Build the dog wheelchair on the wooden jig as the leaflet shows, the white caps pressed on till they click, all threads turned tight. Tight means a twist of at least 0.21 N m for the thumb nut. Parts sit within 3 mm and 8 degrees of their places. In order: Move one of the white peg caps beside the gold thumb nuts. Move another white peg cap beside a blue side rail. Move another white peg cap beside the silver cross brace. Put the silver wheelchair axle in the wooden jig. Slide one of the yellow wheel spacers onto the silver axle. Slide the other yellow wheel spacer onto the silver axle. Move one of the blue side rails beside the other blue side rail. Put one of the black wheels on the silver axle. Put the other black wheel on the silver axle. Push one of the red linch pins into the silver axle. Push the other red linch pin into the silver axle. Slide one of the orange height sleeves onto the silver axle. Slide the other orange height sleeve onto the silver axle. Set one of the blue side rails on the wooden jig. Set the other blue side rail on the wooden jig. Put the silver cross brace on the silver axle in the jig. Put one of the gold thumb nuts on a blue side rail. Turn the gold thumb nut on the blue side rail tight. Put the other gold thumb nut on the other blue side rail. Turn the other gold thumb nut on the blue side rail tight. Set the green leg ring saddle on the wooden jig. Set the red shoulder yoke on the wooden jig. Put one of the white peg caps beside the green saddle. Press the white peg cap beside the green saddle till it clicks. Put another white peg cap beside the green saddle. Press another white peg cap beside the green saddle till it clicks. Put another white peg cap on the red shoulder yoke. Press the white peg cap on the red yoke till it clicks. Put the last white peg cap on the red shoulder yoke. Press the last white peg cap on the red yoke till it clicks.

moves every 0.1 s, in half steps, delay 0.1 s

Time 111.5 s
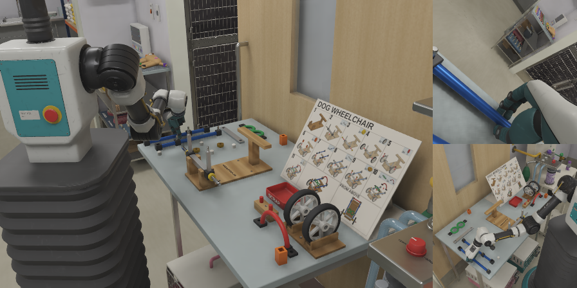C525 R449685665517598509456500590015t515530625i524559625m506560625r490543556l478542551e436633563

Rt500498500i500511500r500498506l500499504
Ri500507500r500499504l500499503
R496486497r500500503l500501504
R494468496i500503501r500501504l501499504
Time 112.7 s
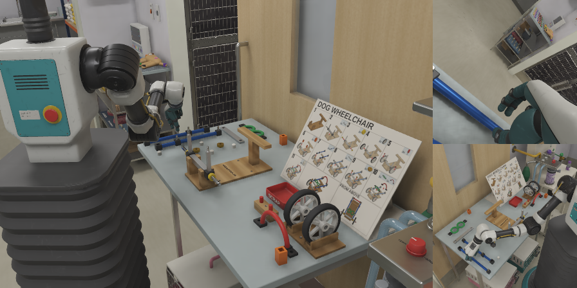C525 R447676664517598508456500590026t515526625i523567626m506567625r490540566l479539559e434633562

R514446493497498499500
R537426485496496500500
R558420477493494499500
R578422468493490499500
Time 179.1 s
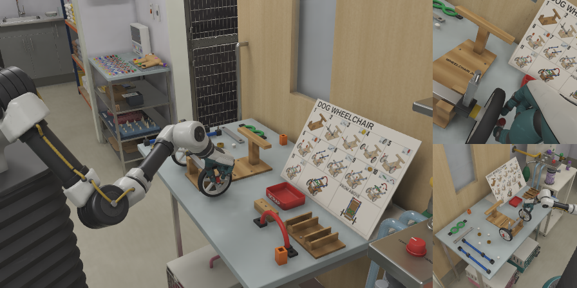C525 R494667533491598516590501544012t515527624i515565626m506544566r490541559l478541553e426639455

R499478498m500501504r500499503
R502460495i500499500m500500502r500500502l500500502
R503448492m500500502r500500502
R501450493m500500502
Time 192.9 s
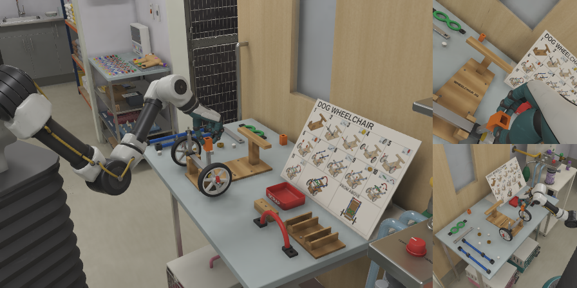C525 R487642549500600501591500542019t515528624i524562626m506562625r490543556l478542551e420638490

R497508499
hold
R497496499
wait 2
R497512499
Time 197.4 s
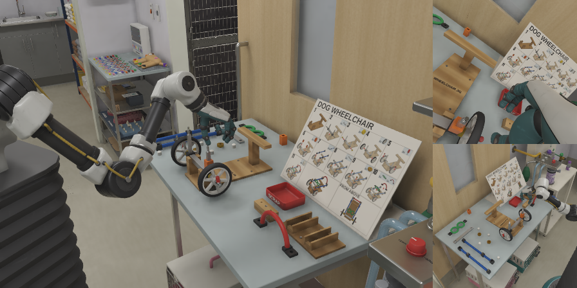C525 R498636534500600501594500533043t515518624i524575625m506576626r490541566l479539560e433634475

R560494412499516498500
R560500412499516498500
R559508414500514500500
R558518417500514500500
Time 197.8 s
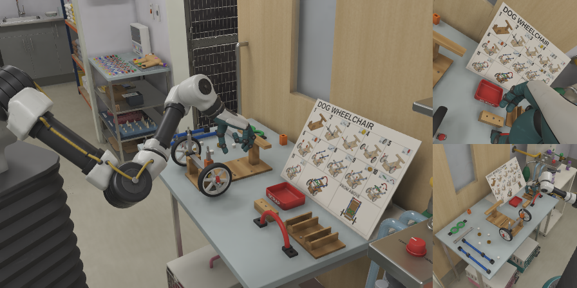C525 R510636518500600500597500524043t515518624i524575625m506576626r490541566l479539560e441627458

R547526431500512500500
R535530448500510500500
R521528470
R509522487
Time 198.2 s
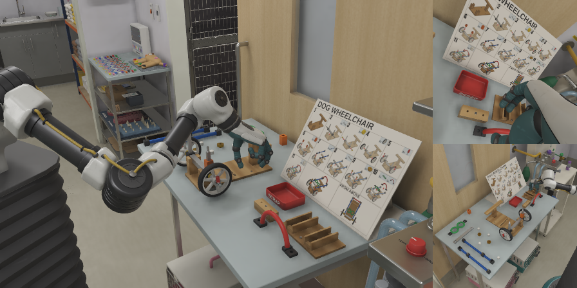C525 R520643505500600500599500516043t515518624i524575625m506576626r490541566l479539560e446617440

R501512497
hold
hold
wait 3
R499496503
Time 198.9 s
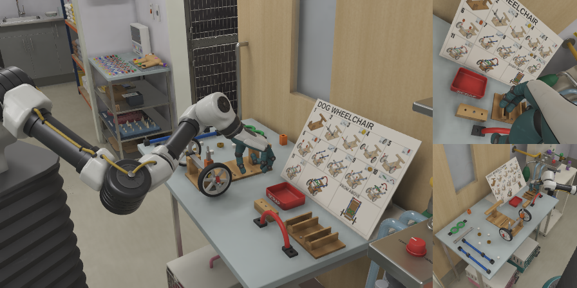C525 R520645504500600500599500516043t515518624i524575625m506576626r490541566l479539560e445617439

hold
hold
hold
B502500502
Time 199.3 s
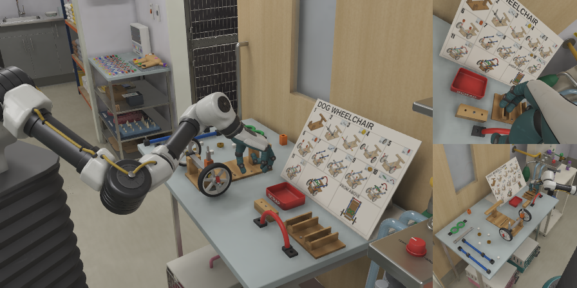C525 R520645504500600500599500516043t515518624i524575625m506576626r490541566l479539560e445617440

B506500506
B513500513
B520501520
B527502527
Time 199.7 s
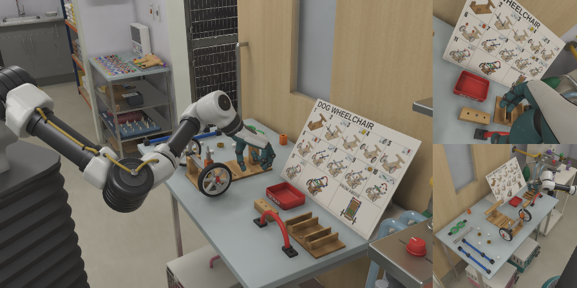C525 R521644509500600501598500518043t515518624i524575625m506576626r490541566l479539560e448617444

B533502532
B538502537
B542502542
R498498501 B545503545
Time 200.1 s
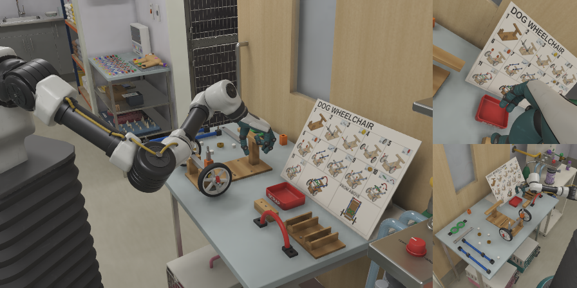C525 R525645538500600500596500527043t515518624i524575625m506576626r490541566l479539560e458618466

B548503548
B549503549
B549503549
B549504549
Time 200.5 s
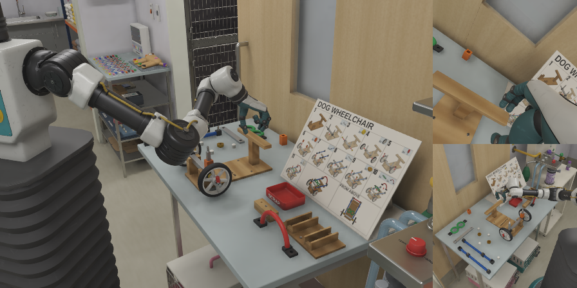C525 R526645581500600500591500540043t515518624i524575625m506576626r490541566l479539560e469617500

B547504547
B545503545
B541502541
B536502537
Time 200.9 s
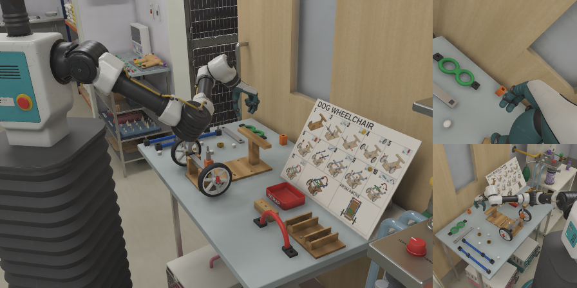C525 R519645630500600500584500554043t515518624i524575625m506576626r490541566l479539560e476617544

B531502531
B525501525
R496494495 B518500518
B511500512
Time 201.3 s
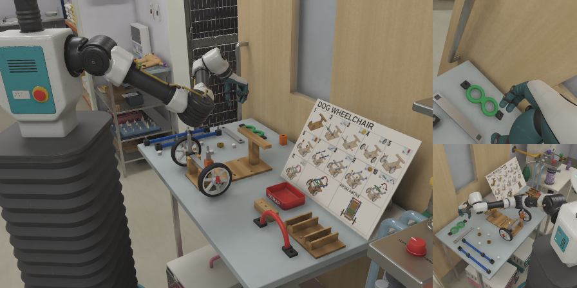C525 R512645655500600500579500561043t515518624i524575625m506576626r490541566l479539560e477617563

B505500505
R497496495502502499500
hold
R497496499500500500500
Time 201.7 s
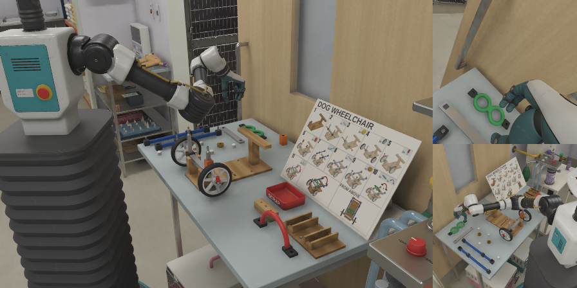C525 R511645659500600500578500562043t515518624i524575625m506576626r490541566l479539560e478617565

hold
hold
hold
hold
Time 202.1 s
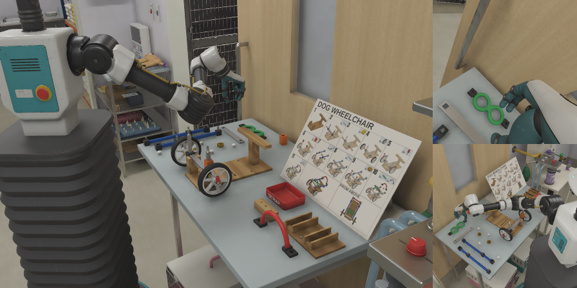C525 R511645659500600500578500562043t515518624i524575625m506576626r490541566l479539560e477617566

hold
R517504490500504500500
R539516479500506500500
R564528467500510500500
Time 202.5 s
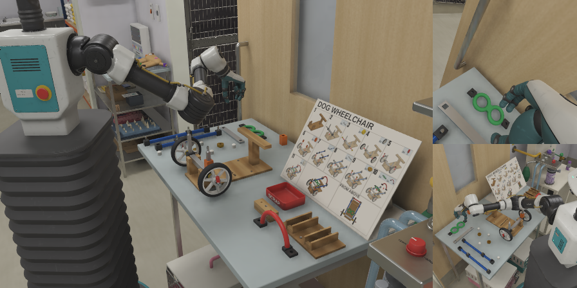C525 R513646658500600500579500561043t515518624i524575625m506576626r490541566l479539560e479615564

R582536459500514500500
R590538457500514500500
R590538457500514500500
R588538456501514497500
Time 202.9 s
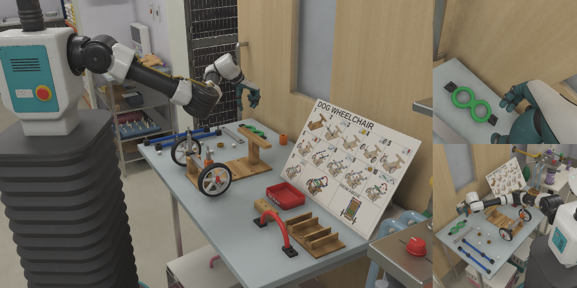C525 R530654650499600500584501554043t515518624i524575625m506576626r490541566l479539560e483610559

R590540455501516497500
R588538456499514498500
R586536457500514500500
R573532463500512500500
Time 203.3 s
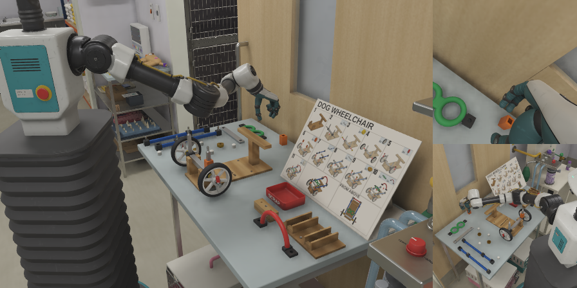C525 R546661643500600500589500546043t515518624i524575625m506576626r490541566l479539560e482610561

R559526470499510498500
R539518479499508498500
R523510487
R508502494
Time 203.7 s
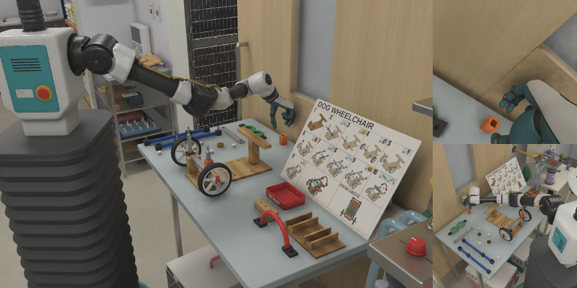C525 R560667636499600500592501539043t515518624i524575625m506576626r490541566l479539560e480612568

hold
hold
Rm500503500
Rm500504500
R499506498m500505500
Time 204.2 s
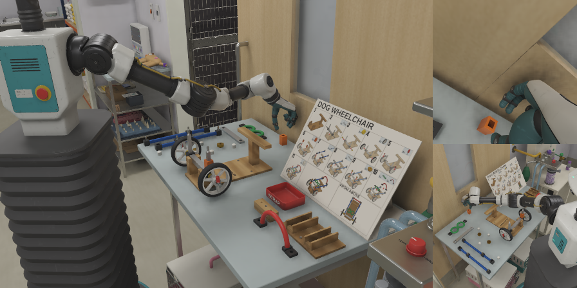C525 R561668636500600500592500539041t515518624i524575625m506573625r490541566l479539560e480613569

R500526500
R500542500m500506500
R501548502
R501542502m500507500
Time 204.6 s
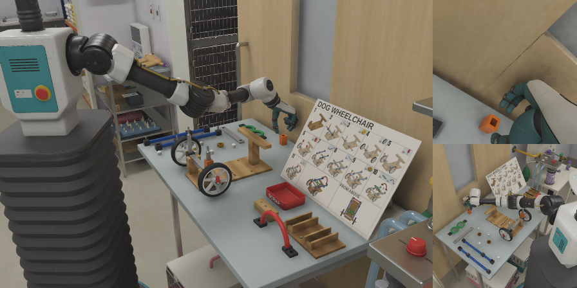C525 R561673635501600500592499539042t515518624i524575625m506573625r490541566l479539560e478615572

R499532503
R499520503499500503500t500505500i500496500m500497500
Rm500496500
R499500503t500505500i500496500m500496500
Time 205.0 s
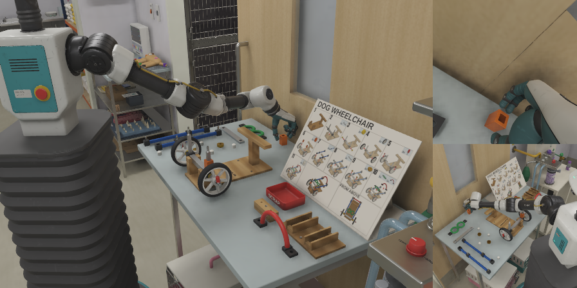C525 R561680635501600501592499538038t515520624i524574625m506571625r490541566l479539560e475617577

Rt500504500i500496500m500496500
Rt500504500i500496501m500496501
Rt500504500m500496501
Rt500505500i500495500m500496500
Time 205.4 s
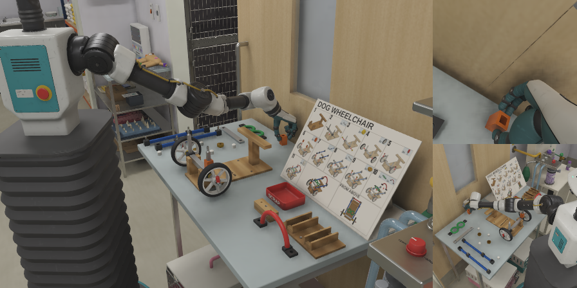C525 R562681636500600500592500538028t515524624i524569625m506566625r490541566l479539560e475616578

Rt500505500i500493500m500494500
Rt500500499i500493500m500499500
Rt500499500i500494500
Rt500507498i500498499m500497498
